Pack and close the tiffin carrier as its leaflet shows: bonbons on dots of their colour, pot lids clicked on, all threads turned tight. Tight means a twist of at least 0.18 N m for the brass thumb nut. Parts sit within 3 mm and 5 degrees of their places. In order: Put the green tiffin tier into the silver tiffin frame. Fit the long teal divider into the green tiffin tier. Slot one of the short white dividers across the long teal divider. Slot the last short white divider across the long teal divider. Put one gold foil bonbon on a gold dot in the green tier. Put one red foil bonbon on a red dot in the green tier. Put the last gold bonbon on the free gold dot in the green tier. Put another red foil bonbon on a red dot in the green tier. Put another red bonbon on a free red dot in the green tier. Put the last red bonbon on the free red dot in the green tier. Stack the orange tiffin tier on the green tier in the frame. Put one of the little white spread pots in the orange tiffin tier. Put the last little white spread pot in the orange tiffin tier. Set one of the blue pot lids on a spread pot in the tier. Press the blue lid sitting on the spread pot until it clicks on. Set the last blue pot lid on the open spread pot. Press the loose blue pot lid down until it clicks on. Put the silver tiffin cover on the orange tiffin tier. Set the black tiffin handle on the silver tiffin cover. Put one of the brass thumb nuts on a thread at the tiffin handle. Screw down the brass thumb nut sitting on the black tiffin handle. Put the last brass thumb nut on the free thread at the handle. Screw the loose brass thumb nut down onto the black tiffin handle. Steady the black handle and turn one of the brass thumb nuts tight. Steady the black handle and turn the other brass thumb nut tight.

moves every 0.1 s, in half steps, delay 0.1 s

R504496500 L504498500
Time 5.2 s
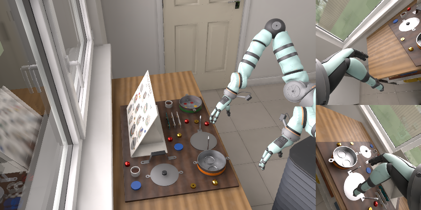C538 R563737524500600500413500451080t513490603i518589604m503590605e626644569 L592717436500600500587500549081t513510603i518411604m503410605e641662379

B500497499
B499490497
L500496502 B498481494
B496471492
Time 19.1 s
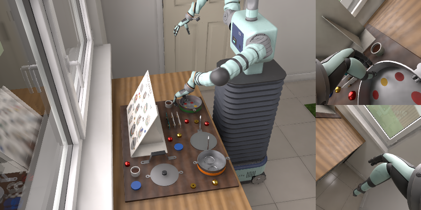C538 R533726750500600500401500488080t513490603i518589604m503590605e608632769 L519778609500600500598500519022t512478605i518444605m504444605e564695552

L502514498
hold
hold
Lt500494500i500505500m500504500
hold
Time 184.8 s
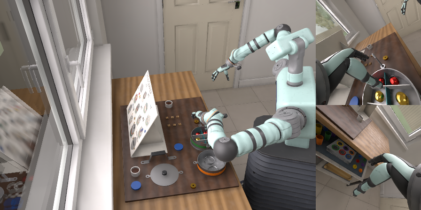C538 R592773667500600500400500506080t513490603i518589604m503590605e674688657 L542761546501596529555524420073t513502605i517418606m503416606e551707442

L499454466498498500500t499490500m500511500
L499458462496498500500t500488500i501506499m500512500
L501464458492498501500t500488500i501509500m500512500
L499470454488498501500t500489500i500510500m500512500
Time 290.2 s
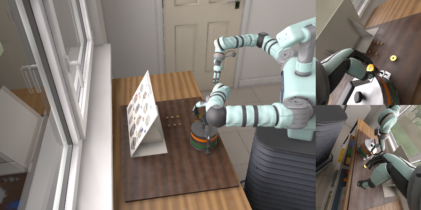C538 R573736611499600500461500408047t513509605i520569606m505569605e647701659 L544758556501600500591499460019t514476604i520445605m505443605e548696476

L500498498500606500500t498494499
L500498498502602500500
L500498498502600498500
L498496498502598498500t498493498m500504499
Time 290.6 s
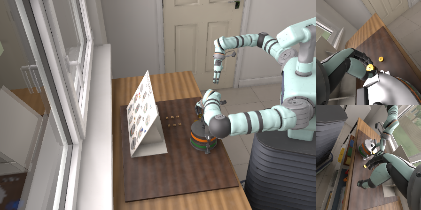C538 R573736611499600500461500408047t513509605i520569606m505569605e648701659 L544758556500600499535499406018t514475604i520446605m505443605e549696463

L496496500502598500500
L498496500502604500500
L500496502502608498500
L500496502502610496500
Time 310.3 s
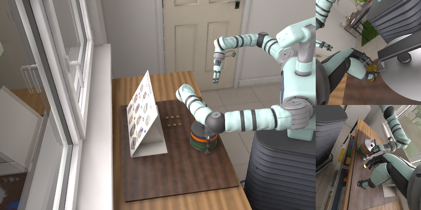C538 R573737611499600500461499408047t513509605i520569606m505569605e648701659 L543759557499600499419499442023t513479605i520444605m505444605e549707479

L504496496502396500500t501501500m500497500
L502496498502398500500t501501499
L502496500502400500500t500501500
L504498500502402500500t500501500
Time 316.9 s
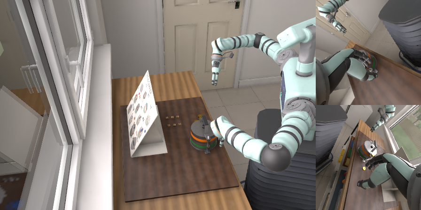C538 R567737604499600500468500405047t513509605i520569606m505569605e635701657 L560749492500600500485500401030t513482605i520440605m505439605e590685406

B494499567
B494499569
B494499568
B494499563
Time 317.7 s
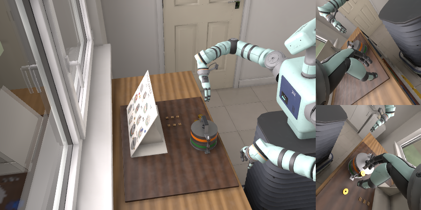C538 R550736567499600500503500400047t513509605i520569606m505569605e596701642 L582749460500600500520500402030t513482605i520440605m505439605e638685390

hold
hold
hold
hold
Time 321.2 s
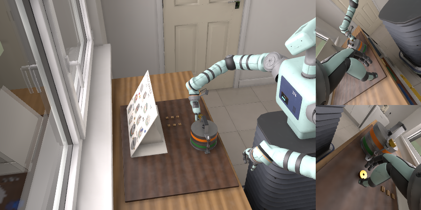C538 R541782575500600500498500400036t513515605i520564606m505564605e598725637 L583749459500600500521500402030t513482605i520440605m505439605e638685390

hold
hold
Rt500503500i500496500m500497500
Rt500505500i500494500m500495500
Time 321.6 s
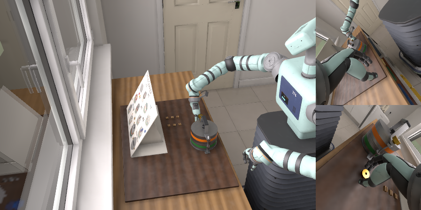C538 R541784575500600500498500400035t513516605i520563606m505564605e598726636 L583749459500600500521500402030t513482605i520440605m505439605e638685390

Rt500505500i500494500m500495500
Rt500505500i500494500m500494500
Rt500505500i500494500m500494500
Rt500505500i500494500m500494500
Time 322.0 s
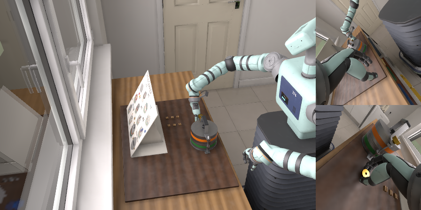C538 R541784575500600500498500400024t513520605i520556606m505558606e598726636 L583749459500600500521500402030t513482605i520440605m505439605e638685390

Rt500503500m500494500
Rt500503499i499497499m500499499
Rt500508498i499496499m500498499
Rt501511497i499496498m500497498
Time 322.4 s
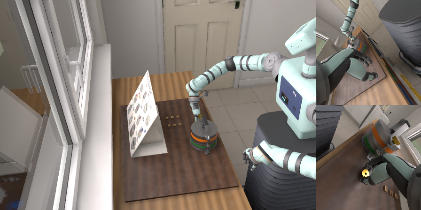C538 R541784575500600500498500400020t513521605i520554606m505554606e598726636 L583749459500600500521500402030t513482605i520440605m505439605e638685390

R500494500
R494480498i499494498m500495498
R484466495500498500500
R463456483500494500500
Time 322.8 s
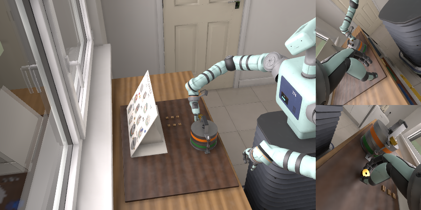C538 R539781574500600500499500400019t513523605i520554605m506554605e598725636 L583749459500600500521500402030t513482605i520440605m505439605e638685390

R444448470500490500500
R438442452500488500500
R447440438500488500500
R461438429500488502500
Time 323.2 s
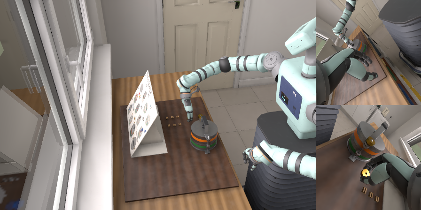C538 R526769565501600500507500400019t513522605i520554605m506554605e584721624 L583749459500600500521500402030t513482605i520440605m505439605e638685390

R474438422500488502500
R488440417500488502500
R498442414500488500500
R508446413500488500500
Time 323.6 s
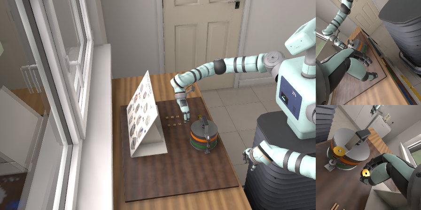C538 R522758549500600500516500401019t513522605i520554605m506554605e576717615 L583749459500600500521500402030t513482605i520440605m505439605e639685390

R517452410500488502500
R530458412500488502500
R542464417498488500500
R559476423498488500500
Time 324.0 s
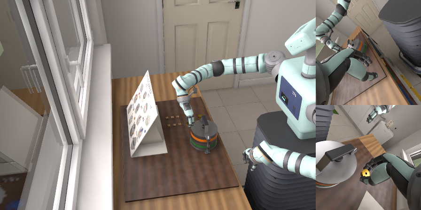C538 R526748529500600501525501403019t513522605i520554605m506554605e569712603 L583749459500600500521500402030t513482605i520440605m505439605e639685390

R573488434498488500500e495498480
R583504456498488500500
R583518478500488500500
R558526494
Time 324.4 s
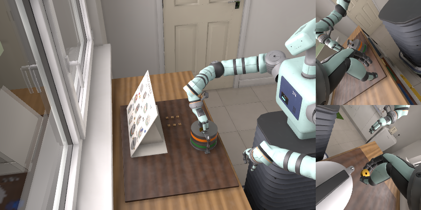C538 R541748516499600500534501406019t513522605i520554605m506554605e568712599 L583749459500600500521500402030t513482605i520440605m505439605e639685390

R530528502498496498500
R514518503
hold
hold
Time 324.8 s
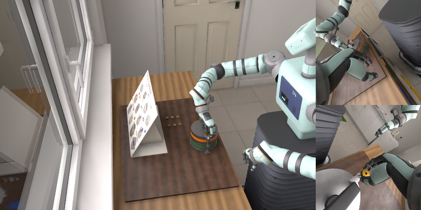C538 R548753515500600500536500407019t513522605i520554605m506554605e570716600 L583749459500600500521500402030t513482605i520440605m505439605e639685390

hold
hold
hold
R502498504
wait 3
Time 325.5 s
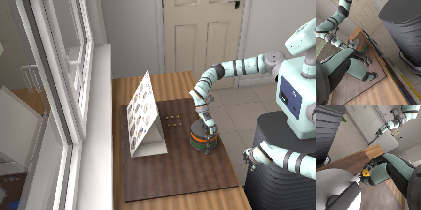C538 R548753516500600500536500407019t513522605i520554605m506554605e570716601 L583749459500600500521500402030t513482605i520440605m505439605e639685390

R502498502502500498500
R502500502
R502506502500500498500
R502514502
R502516502
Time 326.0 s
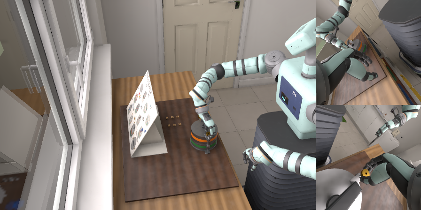C538 R548754516501600500536500407019t513522605i520554605m506554605e570717600 L583749459500600500521500402030t513482605i520440605m505439605e639685390

R502516502
R502508502
hold
hold
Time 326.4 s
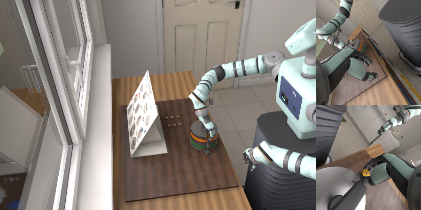C538 R548758516502600500536500407019t513522605i520554605m506554605e571719600 L583749459500600500521500402030t513482605i520440605m505439605e639685390

R502498504500500502500t502511498
R502498504500504504500t502511497
R502496502498522502500
R502496502498544502500
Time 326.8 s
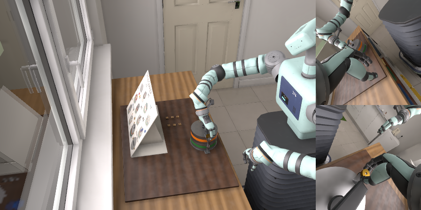C538 R548758516500600500533500406019t513523605i520554605m506554605e571719601 L583749459500600500521500402030t513482605i520440605m505439605e639685390

R502498504500568500500
R502498504500586500500
R502498502500592500500e508496523
R502498502500594500500
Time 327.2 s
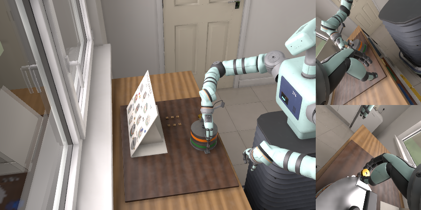C538 R548758516500600501479501402018t513523604i520554606m506555605e573718608 L583749459500600500521500402030t513482605i520440605m505439605e639685390

R502498502500594500500
R502498502500594502500
R502496502500596502500
R502496502500596500500
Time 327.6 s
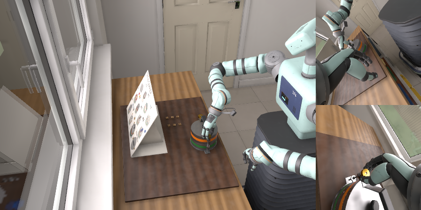C538 R548758516500600500421500439018t513523604i520554606m506555605e572718606 L583749459500600500521500402030t513482605i520440605m505439605e639685390

R502498502500596500500
R502498502502592502500
R502496502502576502500
R502496502502554502500t502508499i499494499m499496499
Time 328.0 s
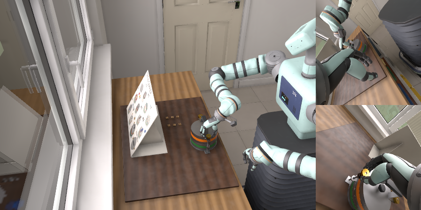C538 R548758516500600499400500504018t513523604i520554606m506554605e569718592 L583749459500600500521500402030t513482605i520440605m505439605e639685390

R502496502502508500500t501503500i500498500m500499500
R502496502502460500500t500499500i500501500m500501500
R502498504500424500500i500502500m501502500
R504498504500402500500t500498500i500502500m500502500
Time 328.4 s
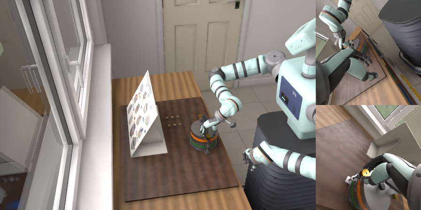C538 R548758516500600500400500497021t513522605i521556606m505555606e568717590 L583749459500600500521500402030t513482605i520440605m505439605e638685390

R504498502500392500500t500498500i500502500m500503500
R502498500500390500500t500496500i500503500m500503500
R500496502500392500500t500498499i500503499m500503499
R500496502498392500500t500499500
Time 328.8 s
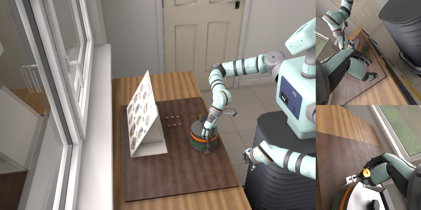C538 R548758516500600502433501426027t513519605i521559606m506559606e573719605 L583749459500600500521500402030t513482605i520440605m505439605e639685390

R500496502498392498500m500501500e500496504
R500496502498392498500i499501500
R500496500498392498500
R500496500500392500500
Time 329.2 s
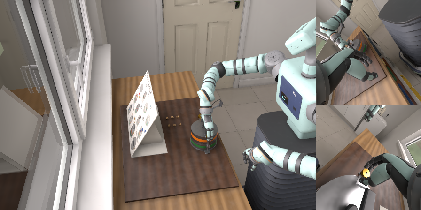C538 R548758516500600501507501400029t513519605i520560605m506561605e573718607 L583749459500600500521500402030t513482605i520440605m505439605e639685390

R502496500500392500500
R504496500500394500500t500503500i500497500m500497500
R504496502500412500500t500505500i500495500m500495500
R502498502500438500500t500505500m500494500
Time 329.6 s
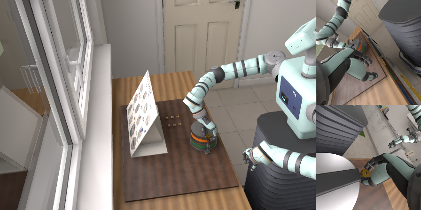C538 R548758516500600499576500435026t513520605i520559605m506559605e568716591 L583749459500600500521500402030t513482605i520440605m505439605e639685390

R502498502500488502500t500502500m500498500
R502496504502538502500t500504499m500499499
R502496506502576500500t500508497i500498499m500498498
R502498504500600500500t501508498
